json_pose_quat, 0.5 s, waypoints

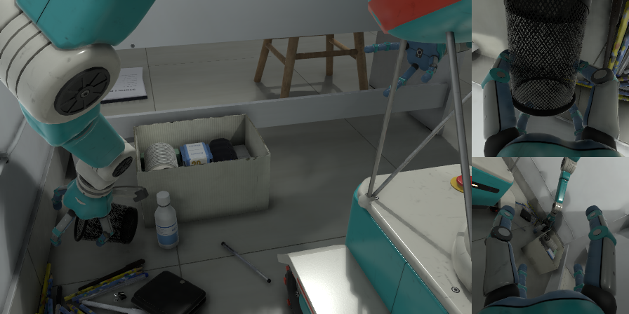R 491 -103 323, -36 93 -11, 92 37 15, 126, tips 0 -73 123, 72 0 123, 0 72 123, -72 0 123. L 411 561 91, 32 38 -86, -56 -66 -50, 92, tips 0 53 124, 71 0 123, 0 -53 123, -53 0 123. Camera -252 406 609, 83 -19 -52, -23 -97 -1
{"right": {"position": [0.491, -0.103, 0.323], "rotation": [0.519, -0.376, -0.645, -0.417], "gripper": 0.126, "thumb": [0.000, -0.073, 0.123], "index": [0.072, 0.000, 0.123], "middle": [0.000, 0.072, 0.123], "ring": [-0.072, 0.000, 0.123]}, "left": {"position": [0.411, 0.561, 0.091], "rotation": [0.244, -0.907, 0.330, -0.089], "gripper": 0.092, "thumb": [0.000, 0.053, 0.124], "index": [0.071, 0.000, 0.123], "middle": [0.000, -0.053, 0.123], "ring": [-0.053, 0.000, 0.123]}}

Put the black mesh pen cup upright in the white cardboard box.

{"right": {"position": [0.490, -0.103, 0.323]}, "left": {"position": [0.421, 0.561, 0.108], "rotation": [0.370, -0.822, 0.426, -0.073], "gripper": 0.078, "thumb": [0.000, 0.048, 0.124], "index": [0.064, 0.000, 0.125]}}
